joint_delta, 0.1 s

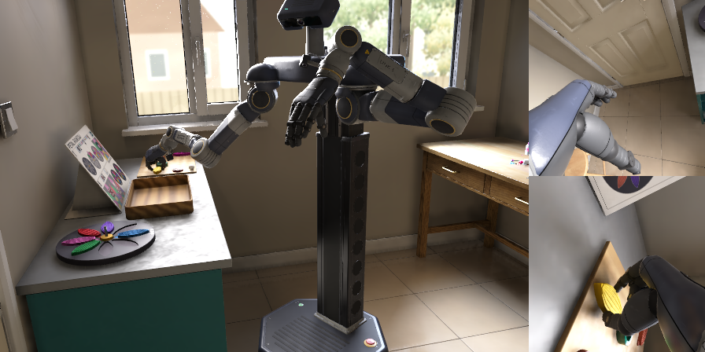R joints 49 50 57 61 -16 -49 -81, 222 -816 26, -33 -47 -82, 81 -59 1, 20, tips 15 21 124, 15 69 125, 6 43 65, -10 41 58, -21 41 53. L joints 79 95 -47 116 91 -97 37, 394 297 344, 0 0 -100, -100 0 0, 96, tips 15 12 123, 21 -106 124, 4 -106 125, -13 -107 122, -28 -104 102. Torso joints 555. Base. Camera 1138 981 547, -63 -72 -28, -74 67 -4

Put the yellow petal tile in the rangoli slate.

R487503496529493473508485t502516496i502484496m500500498r499501498l500500499 B500500500
